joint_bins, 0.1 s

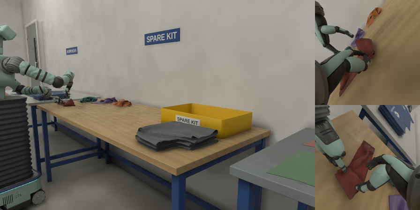R joints 57 37 -40 84 99 -102 7, 527 -141 84, -11 -30 -95, 33 89 -32, 58, tips 13 4 104, 18 75 105, 4 75 105. L joints 49 9 -68 94 25 -90 93, 435 -116 9, 18 -7 -98, -92 35 -19, 0, tips 28 -65 79, 24 -93 102, 5 -33 53. Torso joints 254. Base. Camera -671 -2087 349, 79 59 -16, 60 -80 0

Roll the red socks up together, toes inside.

119 131 137 134 127 139 117 184 128 128 128 128 128 128 128 128 128 128 128 128 128 128 128 128 0 128 128 128 128 128 128 128 128 128 128 128 128 128
